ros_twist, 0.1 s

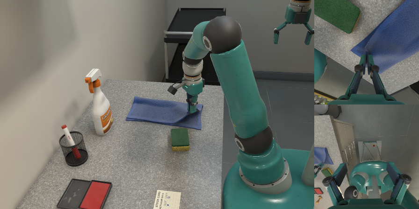R 434 60 300, 0 0 -100, 0 -100 0, 96. L 285 407 75, -1 0 -100, 75 66 -1, 4. Camera -610 323 728, 79 20 -57, 21 -98 -5

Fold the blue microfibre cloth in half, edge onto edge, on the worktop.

right_twist: {linear: {x: 0.000, y: 0.000, z: 0.000}, angular: {x: 0.00, y: 0.00, z: 0.00}}
right_gripper: {position: 0.096}
left_twist: {linear: {x: -0.008, y: -0.015, z: -0.073}, angular: {x: 0.00, y: -0.03, z: 0.13}}
left_gripper: {position: 0.000}
